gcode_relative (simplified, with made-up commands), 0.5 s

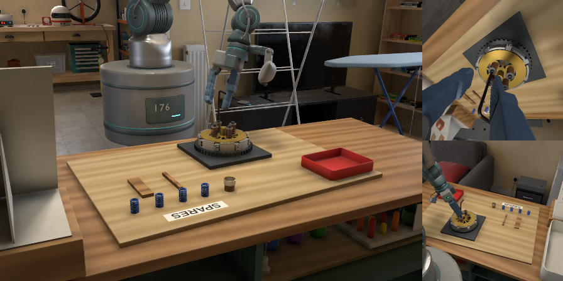R 461 48 147, 15 -37 -92, 76 63 -12, 36. Base. Camera 1462 -563 431, -82 47 -32, 49 87 1

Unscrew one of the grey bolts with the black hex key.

G91 G1 X-2.4 Y0.5 Z9.8 A12.0 B5.6 C27.8 S32.0
